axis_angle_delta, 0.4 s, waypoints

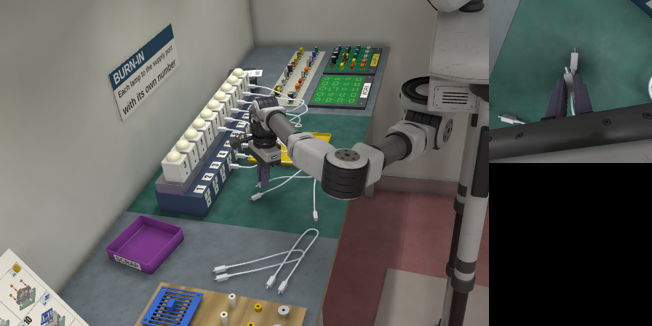R 668 98 61, 11 13 -99, 73 -68 -1, 11. Base. Camera 209 1192 926, 35 -75 -56, -93 -34 -13

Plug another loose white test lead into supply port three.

position: 6.1 -2.1 -0.6; rotation: 0.00 -0.02 -1.00 29.5; gripper: 0.0
base: 0.0 0.0 0.0
